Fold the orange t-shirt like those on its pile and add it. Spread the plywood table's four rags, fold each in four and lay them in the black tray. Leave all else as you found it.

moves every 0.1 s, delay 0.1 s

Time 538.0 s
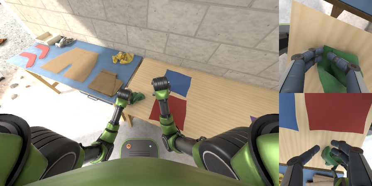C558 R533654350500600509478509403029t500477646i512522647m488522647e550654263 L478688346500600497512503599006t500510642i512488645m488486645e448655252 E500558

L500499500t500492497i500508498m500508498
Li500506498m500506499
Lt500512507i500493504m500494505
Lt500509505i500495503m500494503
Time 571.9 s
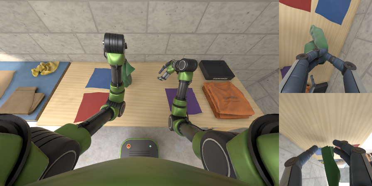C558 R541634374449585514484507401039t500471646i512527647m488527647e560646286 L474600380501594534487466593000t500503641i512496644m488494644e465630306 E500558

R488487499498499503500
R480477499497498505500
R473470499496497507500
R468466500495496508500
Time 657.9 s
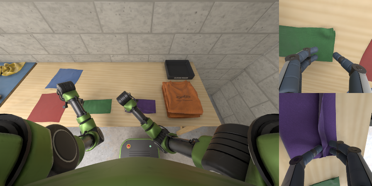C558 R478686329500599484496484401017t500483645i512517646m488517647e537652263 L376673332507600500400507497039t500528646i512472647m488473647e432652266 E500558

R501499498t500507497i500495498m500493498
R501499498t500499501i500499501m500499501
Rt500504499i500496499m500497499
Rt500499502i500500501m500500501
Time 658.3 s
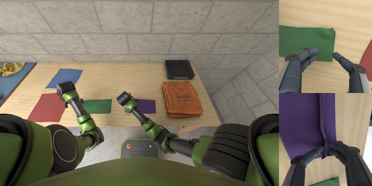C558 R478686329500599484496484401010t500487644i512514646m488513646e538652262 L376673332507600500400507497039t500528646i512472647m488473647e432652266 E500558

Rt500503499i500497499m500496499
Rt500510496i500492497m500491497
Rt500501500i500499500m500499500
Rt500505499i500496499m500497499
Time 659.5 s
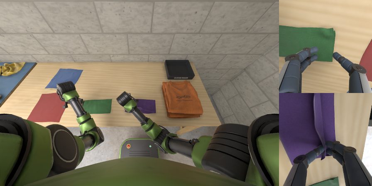C558 R478686328500599484496484401000t500490645i512508646m488507647e538652262 L376673332507600500400507497039t500528646i512472647m488473647e432652266 E500558

Ri500495500m500495500
Rt500499500i500495500m500495500
Ri500495500
Rt500509496i500494497m500494497
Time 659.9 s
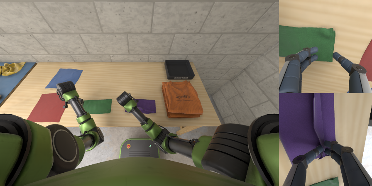C558 R478686328500599484496484401000t500488645i512503647m488502647e538652262 L376673332507600500400507497039t500528646i512472647m488473647e432652266 E500558

Rt500519491i500488493m500487493
Rt500526486i500483489m500482489
Rt500524487
Ri500484491
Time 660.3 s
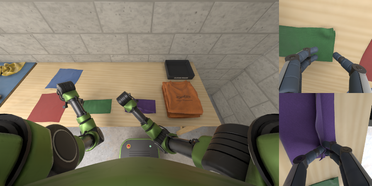C558 R478686328500599484496484401000t500491644i512501645m488500646e538652262 L376673332507600500400507497039t500528646i512472647m488473647e432652266 E500558

hold
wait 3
R501499497504499501500
R500499494508499501500
R500499491514500500500
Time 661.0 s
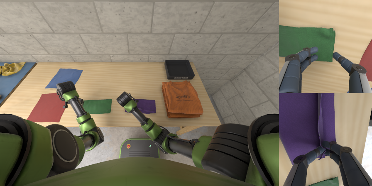C558 R478686328500599486496486401000t500492644i512501645m488500646e538652262 L376673332507600500400507497039t500528646i512472647m488473647e432652266 E500558

R500499490518500500500
R500499489521500500500
R500500489522500500500t500521488m500483490
R500499489517500500500t500516492i500490494m500489494
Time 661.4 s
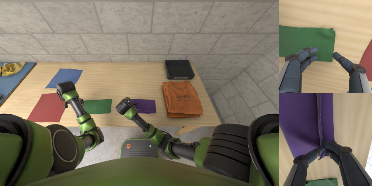C558 R478686326500600505496505400000t500492644i512501645m488500646e543654256 L376673332507600500400507497039t500528646i512472647m488473647e432652267 E500558

R500499490511500501500t500505498i500501499m500501498
R500498491t500496501i500510501m500511501
R500499492t500496502m500511501
R500499493499500500500t500491502i500513501m500514501
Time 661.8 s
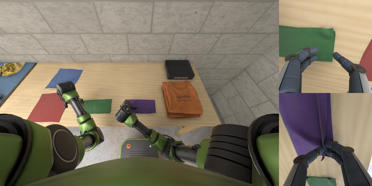C558 R478686323500599517496517402000t500491644i512506646m488506646e547655251 L376673332507600500400507497039t500528646i512472647m488473647e432652267 E500558

R500499494497500500500t500495501i500507500m500508500
R500500494495500500500t500494500i500506500m500506500
R500500495493500500500i500503500m500503500
R500500495492500500500t500495500i500504500m500504500
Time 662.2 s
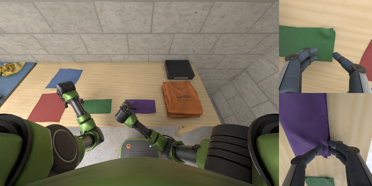C558 R478686321500599514496514401015t500484645i512515646m488516646e547655250 L376673332507600500400507497039t500528646i512472647m488473647e432652267 E500558

R500500495492500500500t500496500i500504500m500504500
R500500494491500500500t500496500i500505500m500504500
R500500493490500500500t500496500i500504500m500504500
R500500489489500500500t500496500i500504500m500504500
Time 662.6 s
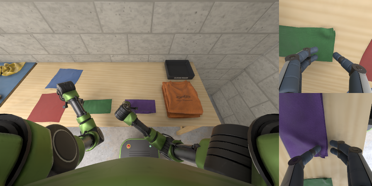C558 R477686319500600503496503400025t500478645i512521646m488521646e545655253 L376673332507600500400507497039t500528646i512472647m488473647e432652267 E500558

R500499486488500500500t500496500i500504500m500504500
R501498484488500500500
R502497483488500500500t500498500i500503500m500502500
R502495482491500500500
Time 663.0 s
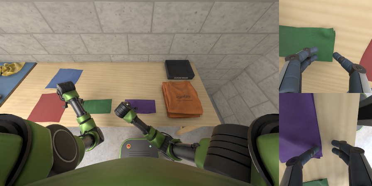C558 R477686315500600491496491401033t500474646i512524646m488524647e543654254 L376673332507600500400507497039t500528646i512472647m488473647e432652267 E500558

R502494482493500500500t500498500i500502500m500502500
R503493482
R504492483
R504492486
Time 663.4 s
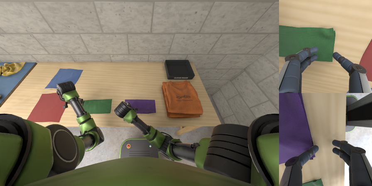C558 R478684310500599485496485401036t500473646i512526646m488526647e544654254 L376673332507600500400507497039t500528646i512472647m488473647e432652267 E500558

R504492489
hold
hold
hold
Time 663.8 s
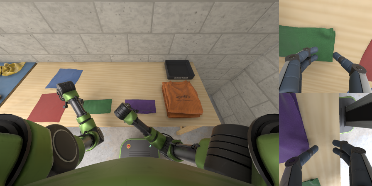C558 R478682307500599485496485401037t500473646i512526646m488526647e545655253 L376673332507600500400507497039t500528646i512472647m488473647e432652267 E500558

hold
R505491502502500500500t500499500i500501500m500501500 L499502499500499500500
R511483506504500500500m500502500 L498504499500498500500
R522476516506500500500t500499500 L497507498
R533473526507500500500t500499500i500501500m500501500 L497508498500497500500
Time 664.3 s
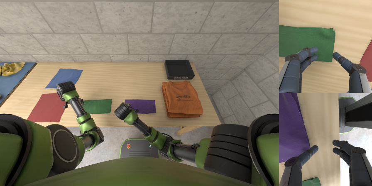C558 R480680308500599486496486401038t500472646i512527646m488527647e545655252 L376673332507600500400507496039t500528646i512472647m488473647e432652267 E500558

R541475534507500500500 L497508498
R546480539506500500500 L498507498
R548485541505500500500 L498505498
R549488543504500500500 L499504498
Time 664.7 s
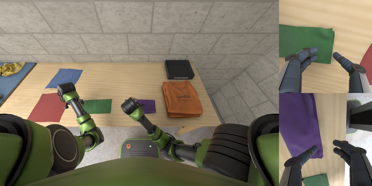C558 R490673317500600493496493400040t500471646i512528646m488528647e548655253 L375676332507600500400507494039t500528646i512472647m488473647e432652266 E500558

R549490544504500500500 L499503499
R548492545504500499500 L499502499
R547493546504500499500 L499502499
R546494547 L499502499
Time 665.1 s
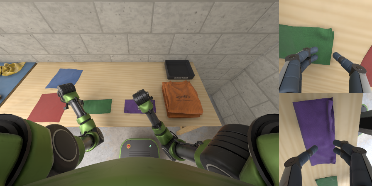C558 R505669331499600496496496400040t500471646i512528646m488528647e549655254 L374678332507600500401507493039t500528646i512472647m488473647e432652266 E500558

R545496548503500500500 L500503499
R543497551 L500503499
R541499552502499500500 L500504499
R538501552 L500504499
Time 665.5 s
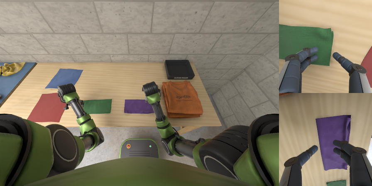C558 R519668346500600499496499400040t500471646i512528646m488528647e549654260 L374679332507600500401507493039t500528646i512472647m488473647e432652266 E500558

R531502546
R523503538501499500500 L501502499
R514502524 L501501499
hold
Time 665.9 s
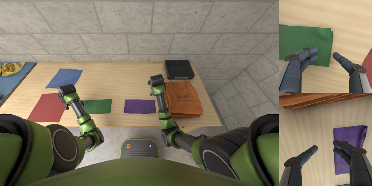C558 R530669362500600499497499400040t500471646i512528646m488528647e549652270 L373680331507600500401507493039t500528646i512472647m488473647e432653265 E500558

R503500504
hold
hold
hold
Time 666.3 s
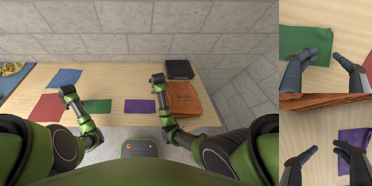C558 R531669365500600500498500400040t500471646i512528646m488528647e550651272 L373680331507600500401507493039t500528646i512472647m488473647e432653265 E500558

L500502499
L500505499
L500509498
L500512498500500501500
L500515498
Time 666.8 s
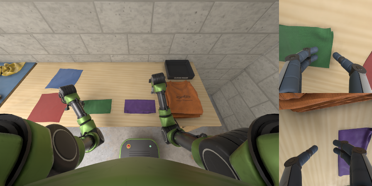C558 R531669365500600500498500400040t500471646i512528646m488528647e550651272 L373682331507600500400507493039t500528646i512472647m488473647e433653265 E500558

L500515498
L499514498
L500510498
L500506499
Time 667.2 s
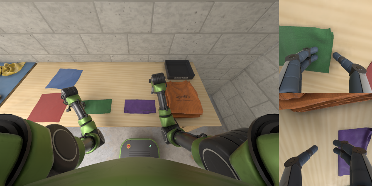C558 R531669365500600500498500400040t500471646i512528646m488528647e550651272 L373687331507600500400507493039t500528646i512472647m488473647e434653263 E500558

hold
Lt500501500
L501502499500500500500
Lm500500499
L501502499t500502500
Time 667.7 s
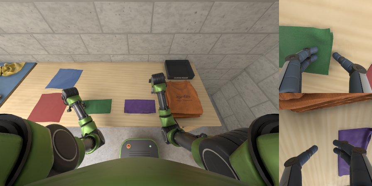C558 R531669365500600500498500400040t500471646i512528646m488528647e549651272 L373688331506600500400506493038t500528645i512472647m488473647e434653263 E500558

Lt500501500i500501499m500502499
Lt500500501i500502500m500501500
Lt500498501i500503500m500502500
L502502499500500499500t500495499i500505499m500504499
Lt500487496i500510497m500510497
L503502499500500498500t500480493i500515495m500515496
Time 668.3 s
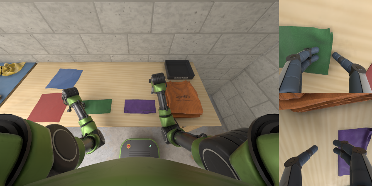C558 R531669365500600500498500400040t500471646i512528646m488528647e549651272 L373688331506600500400506493032t500525645i512476646m488476646e434653263 E500558

Lt500482494i500514496m500514496
L502499499t500488496i500511497m500511497
L502499499501500499500t500495499i500506499m500506499
L502499499t500500502i500502501m500502501
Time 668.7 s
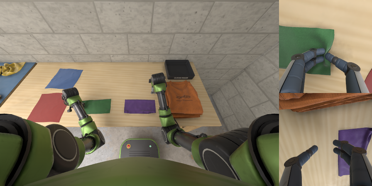C558 R531669365500600500498500400040t500471646i512528646m488528647e550651272 L373688331507600500400507493000t500507639i512491642m488490642e434653263 E500558

L502499499500500499500t500503503i500499502m500499502
L502499500500500499500t500504503i500497502m500498502
Lt500504503i500498502m500498502
L502500499500500498500t500504502i500498502m500498502
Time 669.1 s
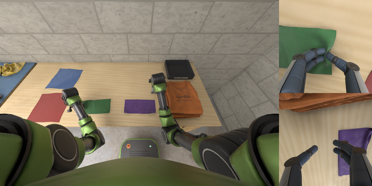C558 R531669365500600500498500400040t500471646i512528646m488528647e550651272 L374688331508600501401508493002t500509642i512490644m488490644e434653263 E500558

L502500499t500504502i500498502m500498502
hold
Lt500503502i500498501m500498501
Lt500503502
hold
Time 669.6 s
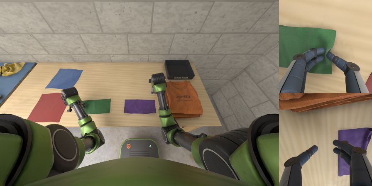C558 R531669365500600500498500400040t500471646i512528646m488528647e549651272 L374688331510600501401510493007t500511644i512488646m488487646e433653263 E500558

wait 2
L501501499500500499500t500504502
Li500499501
L501501499500500498500t500499500i500502499m500502499
L501502499500500498500t500495498i500506498m500506498
Lt500493497i500507497m500507497
Lt500495498m500505498
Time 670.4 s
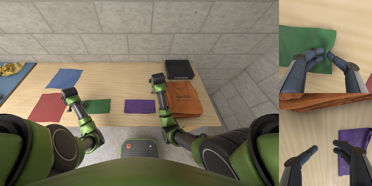C558 R531669365500600500498500400040t500471646i512528646m488528647e549651272 L374688331511599501401511493004t500510643i512489645m488489645e433653263 E500558

L501500499t500498500i500502500m500503500
Lt500497499i500503499m500503499
Lt500492497i500507498m500507498
L502500499t500489495i500509496m500510496
Lt500487493i500511495m500511495
L502500499t500485492i500513494m500512494
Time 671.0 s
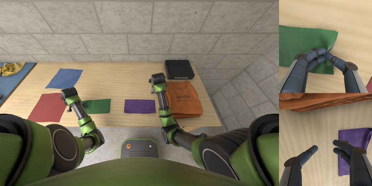C558 R531669365500600500498500400040t500471646i512528646m488528647e550651272 L375688331512599501401512493000t500506642i512493644m488493644e433653263 E500558

L502500499t500484491i500514494m500513494
hold
Lm500513494
Lt500484491m500513494
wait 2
L502497499
L503494499500500502500
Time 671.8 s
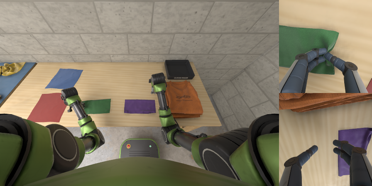C558 R531669365500600500498500400040t500471646i512528646m488528647e550651272 L375688331512599501401512493000t500505642i512494644m488494644e433653263 E500558

L504490500500500503500
L504486500500500504500
L505484500500500505500m500513494
L505483499500500505500
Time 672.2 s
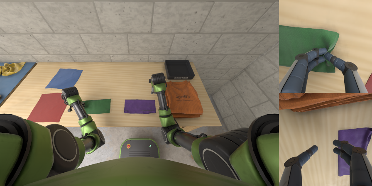C558 R531669365500600500498500400040t500471646i512528646m488528647e550651272 L376686331510600501401510493000t500505642i512495644m488495644e434653263 E500558

L505485499500500505500
L504488499
L502492499
L501495499500500501500
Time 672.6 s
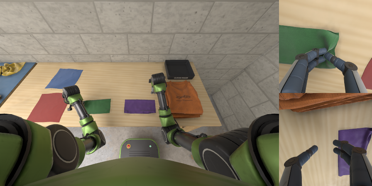C558 R531669365500600500498500400040t500471646i512528646m488528647e550651272 L377681331504600501400504493000t500505642i512495644m488495644e435653262 E500558

hold
hold
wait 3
L499502499
L497506499500500499500
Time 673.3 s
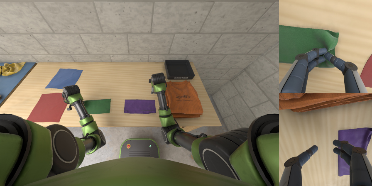C558 R531669365500600500498500400040t500471646i512528646m488528647e550651272 L377681331504600500400504493000t500505642i512495644m488495644e435653263 E500558

L493510499500500498500
L490512499500500497500t500486493i500512495m500511495
L490509499501500497500t500490496i500508497m500508497
L492506499t500492497i500507498m500506498
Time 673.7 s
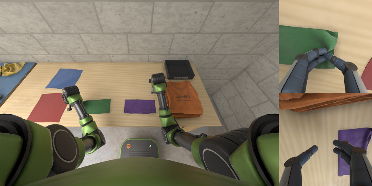C558 R531669365500600500498500400040t500471646i512528646m488528647e549651272 L375683331505600500400505493000t500505642i512495644m488495644e434653263 E500558

L494501499t500496499i500503499m500503499
Lt500504501i500496500m500496500
L498499500500500500500t500510503i500491502m500491502
Lt500510503
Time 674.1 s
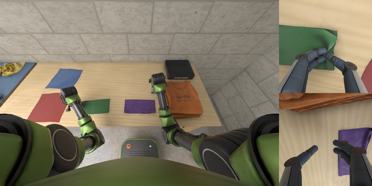C558 R531669365500600500498500400040t500471646i512528646m488528647e550651272 L373685331507600501400507493000t500506643i512493645m488493645e433653263 E500558

L498499499t500511502i500490502m500491502
Lt500505501i500495501m500495501
L499498499t500506500i500494500m500494500
L499498499t500503500
